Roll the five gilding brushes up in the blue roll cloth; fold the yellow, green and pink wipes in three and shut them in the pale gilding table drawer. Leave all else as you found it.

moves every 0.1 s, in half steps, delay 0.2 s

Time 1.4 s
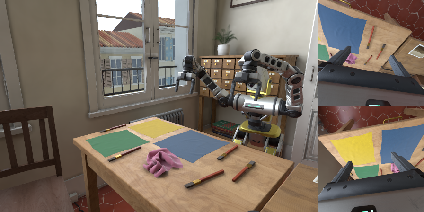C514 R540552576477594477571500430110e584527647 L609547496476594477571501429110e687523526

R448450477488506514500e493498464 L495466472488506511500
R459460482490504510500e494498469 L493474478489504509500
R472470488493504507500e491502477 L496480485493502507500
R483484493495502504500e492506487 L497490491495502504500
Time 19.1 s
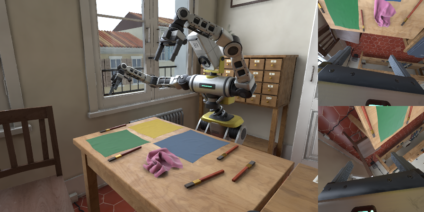C514 R421563600479577440549455426110e493548662 L509501482461588473557500418110e594485507

R518576442517486482500e471510454
R521568441519486484500e474508450
R523556445521486488500e475502451
R521548451523486491500e478494454
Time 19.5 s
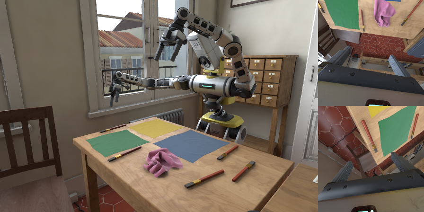C514 R425580587496586449551458425110e487551651 L509501482461588473557500418110e594485507

R518538456523486494500e480490452
R516530463522486496500e481488453
R514522469523488499500e487488459
R511514474522490500500e487484459
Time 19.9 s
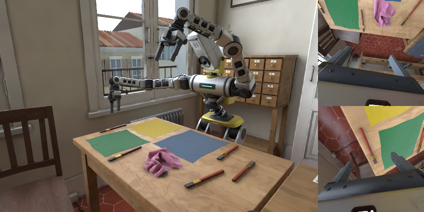C514 R429589577506594465557468424110e482549641 L509501482461588473557500418110e594485507

R508510478520490502500e489480463
R503506485521492505500e491478467
R501500488519494504500e493478468
R498498492517494504500e494482474
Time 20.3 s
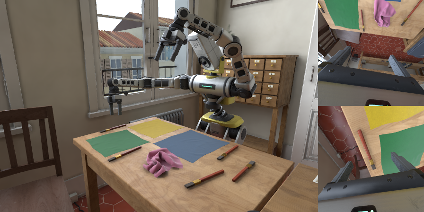C514 R431591573506598482563482425110e480545632 L509501482461588473557500418110e594485507

R498496496515494506500
R497494498515496506500e499482480
R497494498512498503500
R497494498509498504500
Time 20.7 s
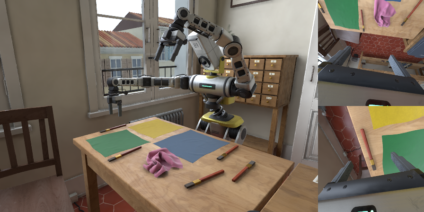C514 R431590571503600494567494426110e479541627 L509501482461588473557500418110e594485507

R498496499508498503500e501488491
hold
R499496502502500501500
hold
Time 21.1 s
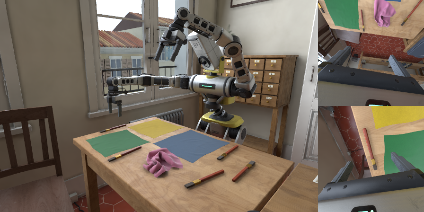C514 R430589571501600500567499426110e479539624 L509501482461588473557500418110e594485507

hold
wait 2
L497504501503500502500
L492510504509498504500
L489516509517498507500
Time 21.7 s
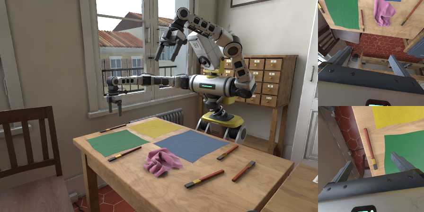C514 R430589571500600500567500426110e479539624 L509501482461588473557500418110e594485507

L483522515524496511500
L478528519531494514500
L476532525540492516500e510512471
L475532529549488517500e514512469
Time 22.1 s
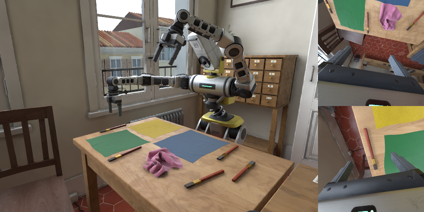C514 R430589571500600500567500426110e479539624 L506505484455588485558516421110e595488502

R500500500 L475530533558484518500e517518461
L474524538568480518500e520526453
L477518540579476516500e523530448
L482508536589472512500e527534446
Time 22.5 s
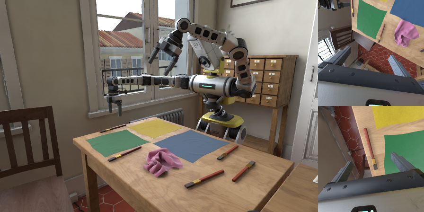C514 R430589571500600500567500426110e479539624 L500512491444581514561553441110e598492494

L487498530596466508500e533540445
L489490519605462502500e536544444
L495482504614460496500e539548447
L500480483622458489500e545552448
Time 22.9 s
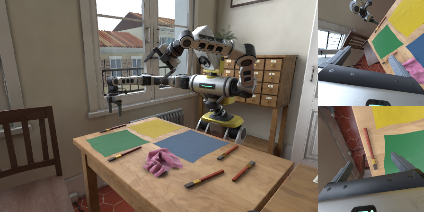C514 R430589571500600500567500426110e479539624 L496513499430553547562578505110e605500482

L504486462629458482500e548558451
L511496442633458475500
L519514423638456469500
L527536412643456465500
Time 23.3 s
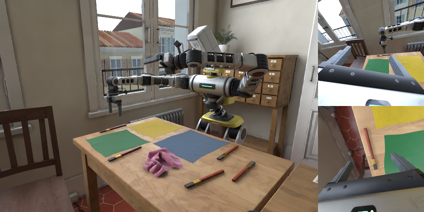C514 R430589571500600500567500426110e479539624 L496510493415510552553527581110e616512471

L535564407648458461500
L544592411649458457500
L553614423647456453500
L564626439639454453500
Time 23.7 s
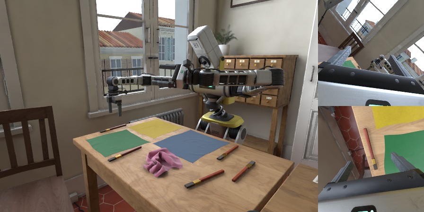C514 R430589571500600500567500426110e479539624 L503520474402494520517424563110e631526465

L572632459629452453500
L576630477618452452500
L581620492603450452500
L584608505591448453500
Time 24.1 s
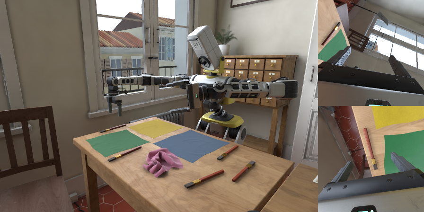C514 R430589571500600500567500426110e479539624 L518548462404525492479409464110e644535465

L588594510579448455500
L592582515568446457500
L592570517558446458500
L593560520551448457500
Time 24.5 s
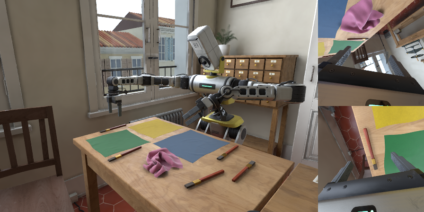C514 R430589571500600500567500426110e479539624 L537571464424563487484462409110e652537467

L592550522543448459500e514508505
L591538523536450459500e512510503
L588530524530454463500
L582522522524458465500
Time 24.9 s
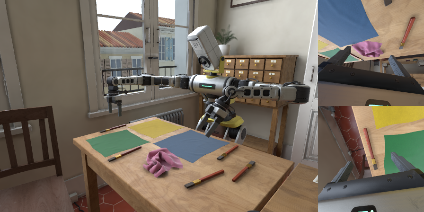C514 R430589571500600500567500426110e479539624 L558584469452587490518499402110e657539468

L576516520518462466500
L568510518514466469500
L562506516511470474500
L553504512506476477500
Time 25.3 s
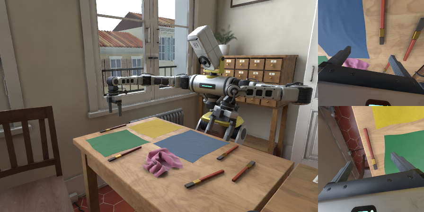C514 R430589571500600500567500426110e479539624 L577589475479598496548507413110e660539470

L544502511504480481500
L535500509504484483500e500508500
L524498507503490488500
L514500505502494494500
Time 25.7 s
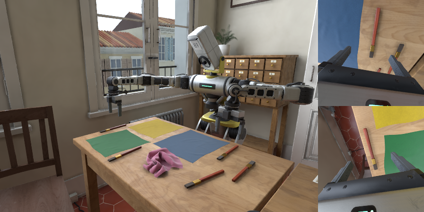C514 R430589571500600500567500426110e479539624 L588589478495600499564502423110e662540470

L504500501
hold
hold
hold
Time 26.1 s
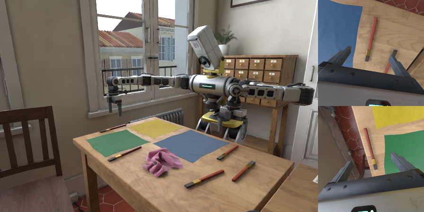C514 R430589571500600500567500426110e479539624 L590589479500600500567500426110e662540471

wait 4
R497512498500500500488 L500512500500498500487
R496528495500500500464 L500526500501498498464
R495542494500498500500 L500542500
R493550493500498500477 L499550502498498499472
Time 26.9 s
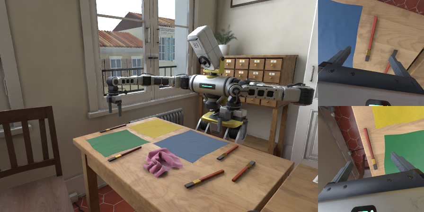C514 R430591571500600500567500426084e479540623 L590591479500600500568500426093e662541470

R493554493500498500500 L499554502
R493554493499498502490 L500554500500498500491
R495554494501498503500 L500552500
R497552498 L500550500
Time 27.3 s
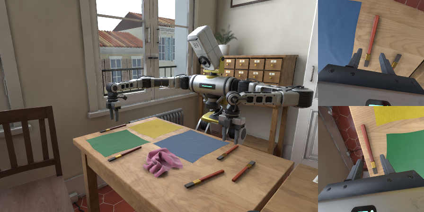C514 R428602569500600500569500427040e478545621 L590602479501600500569499427040e661544470

R498542499 L498540499
R498528499 L500528500
R500514500 L500514500
hold
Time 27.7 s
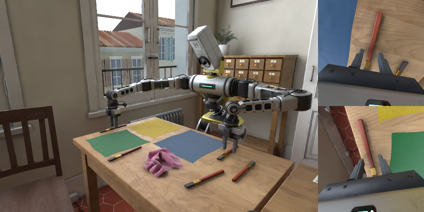C514 R428612569500600500569501428040e479549619 L590612479501600500569500428040e660546470

hold
hold
R500500500500500500460 L500500500500500500460
hold
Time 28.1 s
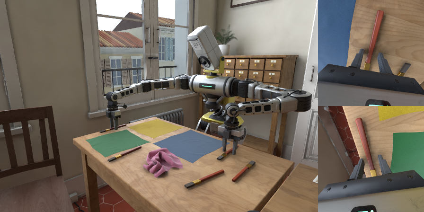C514 R428613569499600500569501428040e479549619 L590613479501600500569500428040e660546470

hold
hold
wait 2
R501484498500498500500e501486503 L500482500
R503466499 L497464501500502500500
